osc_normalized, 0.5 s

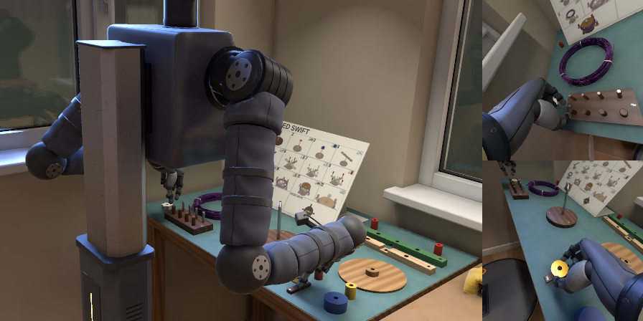R 282 -179 30, -27 30 -91, 74 67 0, 20, tips 15 22 124, 15 71 125, 6 44 64, -10 41 58, -21 41 52. L 268 356 73, 0 0 -100, -88 -47 0, 10, tips 15 -29 124, 15 -64 126, 6 -44 75, -10 -40 67, -21 -39 60. Base. Camera -588 -953 658, 63 73 -28, 76 -64 4

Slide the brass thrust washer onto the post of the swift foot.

[0.258, 0.377, 0.354, 0.000, 0.000, 0.000, 0.88, 0.006, 0.004, 0.002, 0.000, 0.000, 0.000, 0.000, 0.006, -0.009, -0.006, 0.005, -0.005, 0.000, 0.000, 0.000, 0.000, 0.000, 0.000, 0.000, 0.000, 0.000, 0.80, 0.000, 0.000, 0.000, 0.000, 0.000, 0.000, 0.000, 0.000, 0.000, 0.000, 0.000, 0.000, 0.000, 0.000, 0.000, 0.000, 0.000, 0.000]
